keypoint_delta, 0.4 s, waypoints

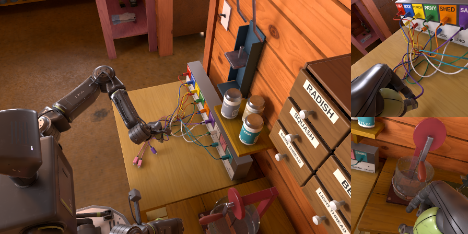R -10 870 276, -2 93 37, 100 0 5, 12, tips 15 28 125, 15 65 125, 6 44 74, -10 41 66, -22 39 59. L -53 1036 697, 26 97 -2, -8 0 -100, 0, tips 15 -42 125, 16 -53 126, 6 -45 63, -10 -43 56, -22 -42 51. Base. Camera 1125, 1 78 62, 100 -1 0

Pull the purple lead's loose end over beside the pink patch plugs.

R500500500495501499504501500t500499500i499501500m500500500r500500500l500500499 L486525535503501510496501510t501487495i502513495m500500500r500500500l501501500 B500500500
